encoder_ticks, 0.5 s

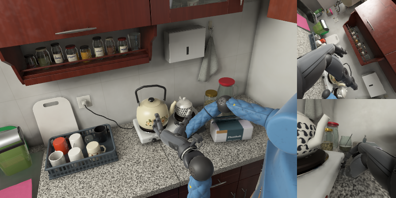R joints 90 31 -134 70 -110 111 9, 488 -502 43, 10 -70 -71, -72 -54 43, 14, tips 17 25 124, 25 66 125, 6 44 72, -13 40 64. L joints 45 -8 -18 136 18 -82 107, 459 -2 470, 27 -95 17, -96 -25 11, 96, tips 17 13 122, 29 -106 123, 6 -107 125, -18 -107 121. Torso joints 424. Camera 203 601 950, 43 -74 -51, -88 -46 -8
3077,2405,525,2846,797,3314,2155,14,17,25,124,25,66,125,6,44,72,-13,40,64,2558,1959,1840,3593,2254,1119,3262,96,17,13,122,29,-106,123,6,-107,125,-18,-107,121,424

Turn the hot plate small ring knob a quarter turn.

3142,2537,581,3003,785,3207,2243,0,18,37,120,24,54,121,6,44,66,-13,40,59,2559,1959,1840,3593,2254,1118,3262,96,17,13,122,29,-106,124,6,-107,125,-18,-107,121,424
